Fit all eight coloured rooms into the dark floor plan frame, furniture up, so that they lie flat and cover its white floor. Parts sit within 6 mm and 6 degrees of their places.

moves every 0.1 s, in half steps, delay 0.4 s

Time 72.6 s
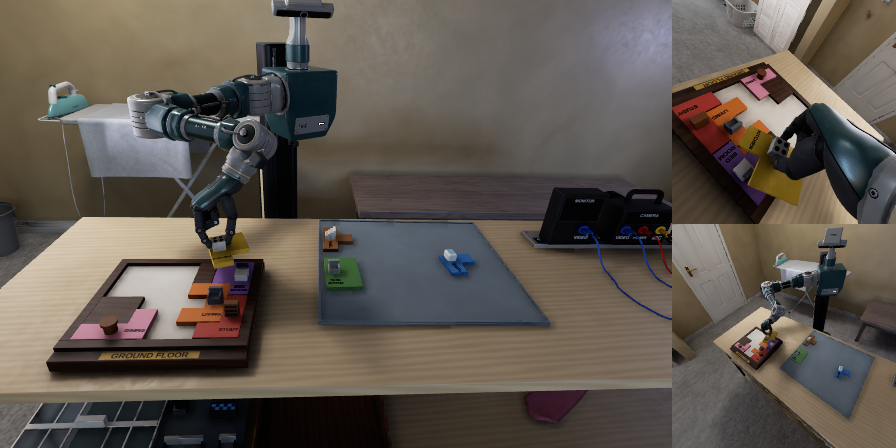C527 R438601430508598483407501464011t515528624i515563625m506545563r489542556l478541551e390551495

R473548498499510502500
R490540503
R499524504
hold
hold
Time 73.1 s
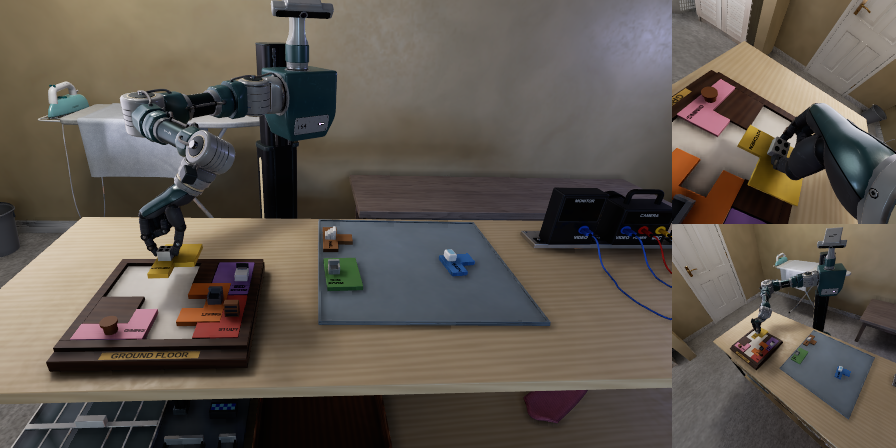C527 R414606425503598482400501493011t515528624i515563625m506545563r489542556l478541551e384552499

hold
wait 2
R498502499502500501500
R495508496505498504500
R495512496
R500514500
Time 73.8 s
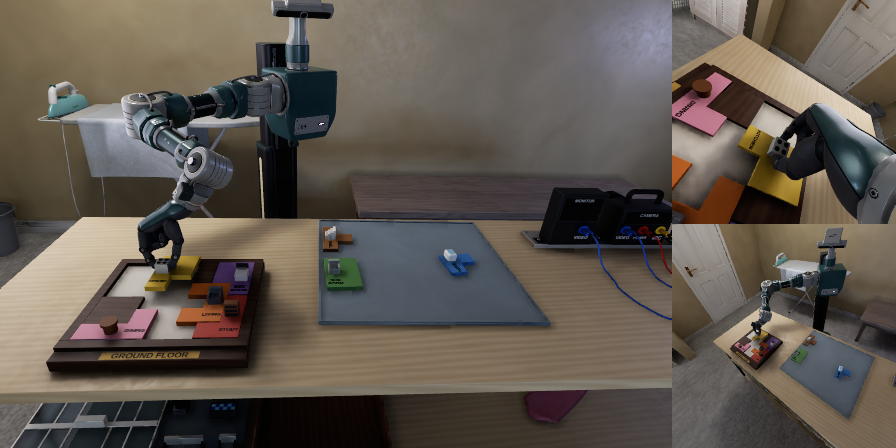C527 R413612425501598482400500495011t515528624i515563625m506545563r489542556l478541551e385553499

R502512507
R505510510
R503508510
R502506505
hold
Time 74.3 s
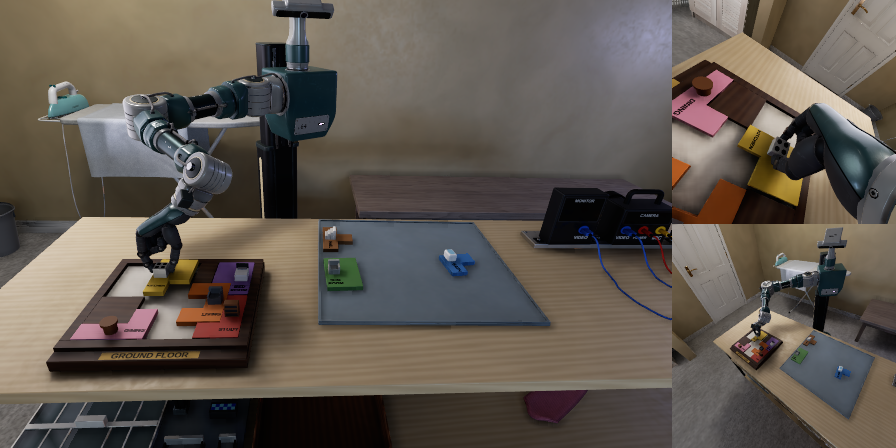C527 R412614424500599484400499494011t515528624i515563625m506545563r489542556l478541551e386554498

hold
hold
Re501490496
hold
Re507484494
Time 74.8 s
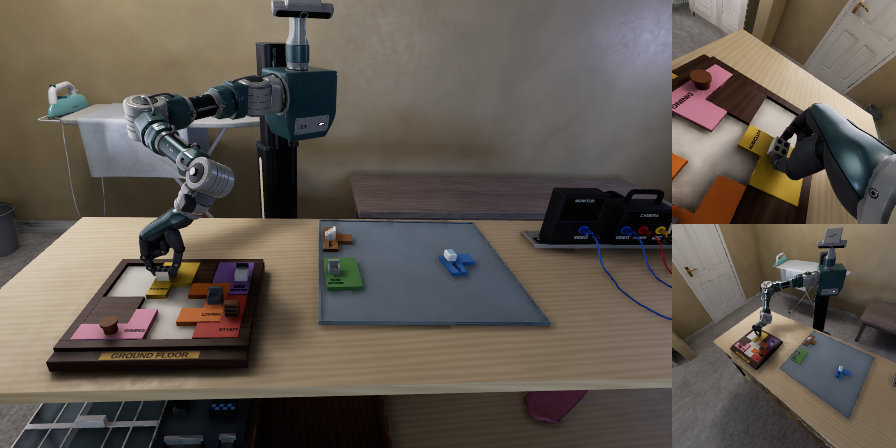C527 R413617425500599484400499494011t516528624i515563625m506545563r489542556l478541551e386554498

hold
hold
Re508480495
R501500503
hold
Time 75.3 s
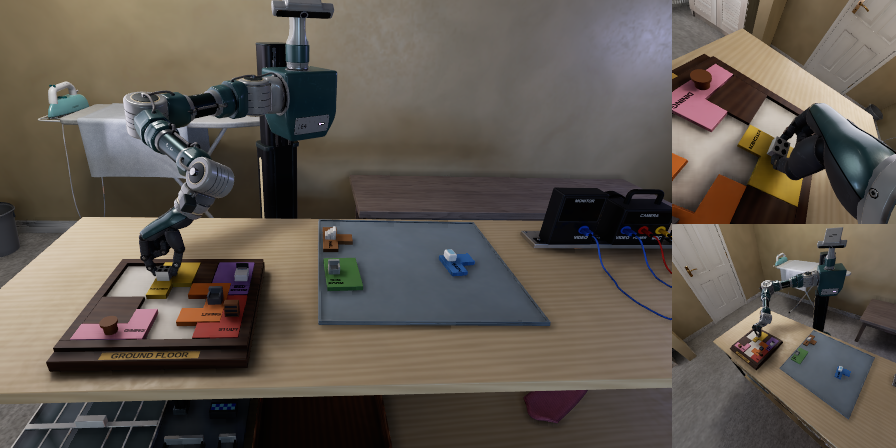C527 R413617425500599484400499494011t516528624i515563625m506545563r489542556l478541551e386553497

R500500504502500501500
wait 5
Re503474497
hold
hold
Rt500510498i501491498
Rt500501500i500499500
R499498502t500499500i500501500
Rt500498500i500501500
R501496503t500498500i500502500
R501492503t500498500i500502500
R501482503t500494500i500507500m500500502r500498502l500499502
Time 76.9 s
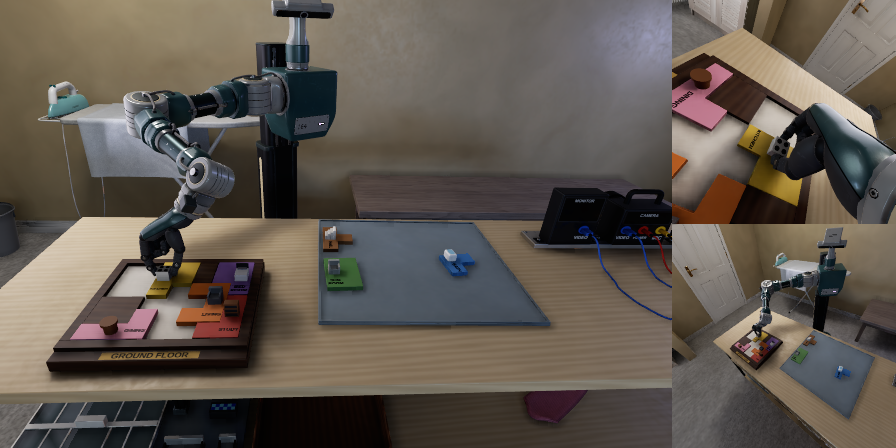C527 R413617426500599485400499494012t516527624i515564626m506545563r489542556l478541551e386552497

R501468503t500496500m500498506r500498506l500499503
R511454506t499498500m500500506r500500505l501497504
R526446510t499502500i500500499m500500506r500500503l501499505
R561456521503498499500i500499500m500500506r500500502
R590472527i500499500m500500502r500500502l500501503
